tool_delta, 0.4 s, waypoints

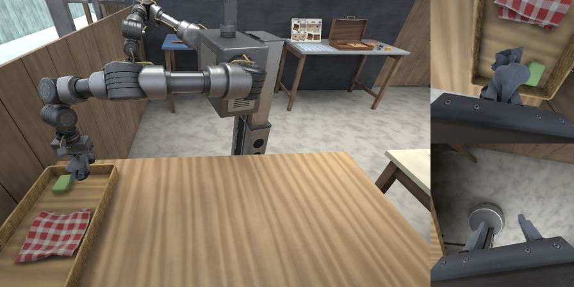R -391 481 1094, 0 100 0, -43 0 90, 66. L -476 563 580, 0 100 0, -100 0 -8, 16. Base. Camera 683, 2 61 79, 100 -3 0

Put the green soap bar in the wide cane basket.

R500499500500500500500 L515501575500500501494
